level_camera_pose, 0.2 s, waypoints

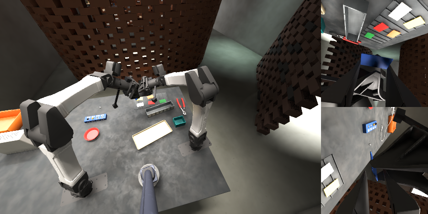R -145 481 501, -93 36 -4, -34 -90 -25, 32. L -155 475 492, 62 64 45, -58 0 81, 51. Camera 641, 0 77 64, 100 0 0
R464620375407536496466410475032 L461619373562564545442500581051

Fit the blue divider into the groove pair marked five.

R464620375407536496466409475016
